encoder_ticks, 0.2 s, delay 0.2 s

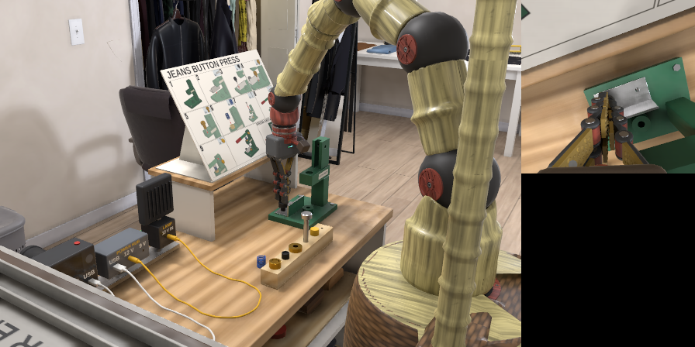R joints 30 25 32 81 0 42 -14, 565 -311 67, 0 0 -100, -28 -96 0, 0. Torso joints 254. Base. Camera -166 879 668, 52 -77 -36, -83 -56 0
2392,2329,2414,2967,2050,2525,1889,0,254,0,0,2048

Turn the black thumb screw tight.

2393,2340,2416,2961,2052,2521,2090,0,254,0,0,2048
